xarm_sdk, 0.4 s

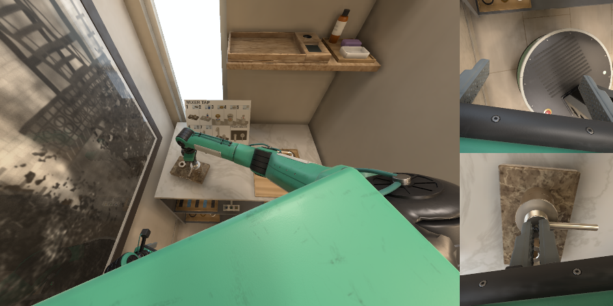R 641 -30 862, 1 0 -100, -90 44 -1, 8. L 279 200 830, 18 -35 -92, -66 -74 15, 110. Base. Head -23 54. Camera 122 -27 1622, 53 -22 -81, -39 -92 0
right.set_servo_cartesian([641.4, -30.4, 861.6, -179.4, 0.0, -116.2])
right.set_gripper_position(60)
left.set_servo_cartesian([279.5, 200.5, 829.5, 170.8, -21.4, -38.5])
left.set_gripper_position(850)
base.move(0.0, 0.0, 0.0)
head.move(-22.7, 54.4)

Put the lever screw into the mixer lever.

right.set_servo_cartesian([638.4, -29.2, 861.5, -179.6, -0.1, -167.5])
right.set_gripper_position(1)
left.set_servo_cartesian([279.2, 200.3, 829.4, 170.8, -21.4, -38.6])
head.move(-22.6, 54.4)
